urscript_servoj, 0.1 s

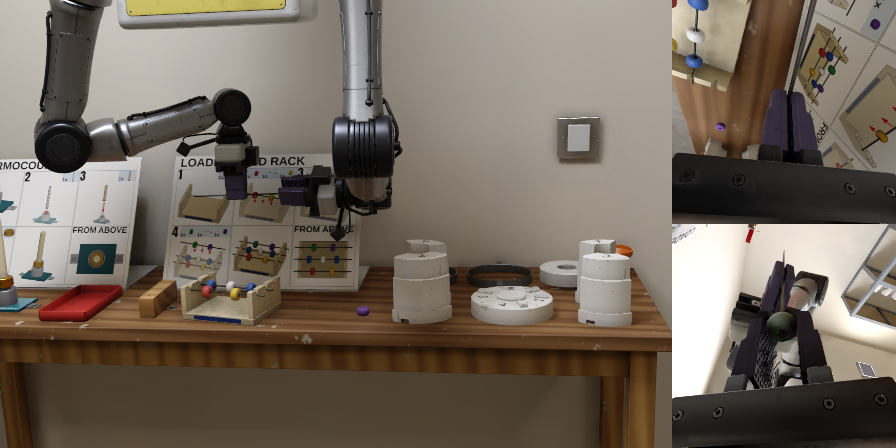R joints -24 2 -4 97 91 -85 43, 219 -46 1077, 0 100 0, -87 0 -50, 23. L joints 5 23 -62 121 16 -103 -23, 223 59 1072, 0 0 -100, 100 0 0, 2. Torso joints 697. Base. Camera -1476 -435 1379, 96 17 -21, 16 -99 -4
servoj([-0.4189, 0.0316, -0.0764, 1.6993, 1.5963, -1.4882, 0.7547]) # right
rq_move(193) # right
servoj([0.0919, 0.3953, -1.0802, 2.1171, 0.2707, -1.7972, -0.4078]) # left
rq_move(251) # left
set_torso([0.697])
set_base([0.000, 0.000, 0.0000])

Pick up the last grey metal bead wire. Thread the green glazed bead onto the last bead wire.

servoj([-0.4161, 0.0020, -0.1084, 1.6949, 1.5635, -1.4599, 0.7555]) # right
rq_move(207) # right
rq_move(255) # left
set_base([0.000, 0.000, 0.0003])
